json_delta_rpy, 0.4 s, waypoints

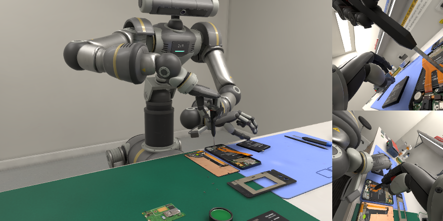R 664 -148 101, 17 15 -97, 32 93 20, 2, tips 14 32 104, 22 47 106, 6 45 105, -8 36 47, -19 35 43. L 706 -30 47, 63 53 -57, -52 -26 -81, 19, tips 13 -24 104, 20 -55 105, 6 -55 105, -8 -34 56, -18 -32 50. Camera 1250 -619 298, -86 46 -23, 48 88 0

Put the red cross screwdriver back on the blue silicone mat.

{"right": {"position": {"x": 7.3, "y": 9.4, "z": -0.4}, "rotation": {"roll": -4.3, "pitch": 3.6, "yaw": 2.6}, "grip": 0.00, "thumb": {"thumb_x": -0.6, "thumb_y": 10.4, "thumb_z": -3.8}, "index": {"index_x": -3.3, "index_y": -8.0, "index_z": -2.7}, "middle": {"middle_x": -0.3, "middle_y": -4.8, "middle_z": -2.5}, "ring": {"ring_x": 0.0, "ring_y": 0.1, "ring_z": -0.2}, "little": {"little_x": 0.2, "little_y": 0.0, "little_z": 0.0}}, "left": {"position": {"x": 0.1, "y": 0.1, "z": -0.3}, "thumb": {"thumb_x": 0.4, "thumb_y": 0.8, "thumb_z": 0.0}, "index": {"index_x": 0.7, "index_y": 0.2, "index_z": -0.2}, "middle": {"middle_x": 0.0, "middle_y": -0.1, "middle_z": 0.0}, "ring": {"ring_x": 0.0, "ring_y": -0.1, "ring_z": -0.5}, "little": {"little_x": 0.2, "little_y": 0.1, "little_z": 0.0}}}
